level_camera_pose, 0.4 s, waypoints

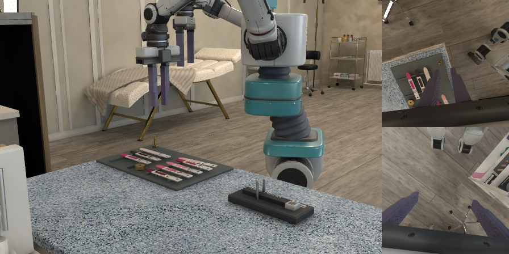R -21 153 1692, 0 100 0, -26 0 -97, 128. L -98 241 1327, 0 100 0, 79 0 61, 26. Camera 387, 0 23 97, 100 1 0
R495538673500600500474500403128 L476560582500600500579500561026

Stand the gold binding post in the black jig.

L472571580500600500506500600026
